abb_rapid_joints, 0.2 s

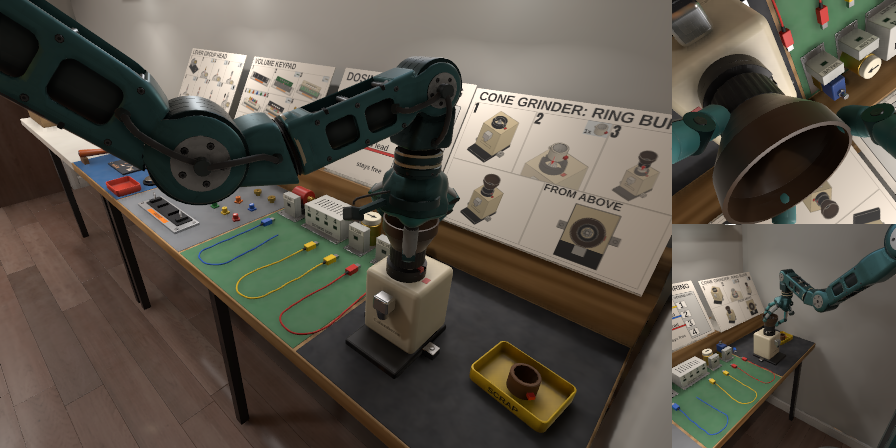R joints 19 40 66 -4 -108 -58, 618 -120 1039, 46 35 -82, 65 50 58, 80, tips 0 -49 152, 42 24 152, -42 24 152. Torso joints 835. Base. Camera 167 -449 1355, 57 65 -49, 75 -67 -1
MoveAbsJ [19.1,39.7,66.2,-4.2,-108.4,-57.7], vmax, fine, tool0;
g_MoveTo 80.2;
Set_thumb [0.0,-49.1,152.0];
Set_index [41.5,24.0,152.0];
Set_middle [-41.7,24.1,152.1];
Set_torso [835.2];
Set_base [0.0,0.0,0.0];

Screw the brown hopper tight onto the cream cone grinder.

MoveAbsJ [16.8,34.7,74.9,-1.7,-112.6,-30.7], vmax, fine, tool0;
g_MoveTo 65.5;
Set_thumb [0.0,-29.9,148.6];
Set_index [10.0,8.0,142.0];
Set_middle [-10.1,8.0,142.5];
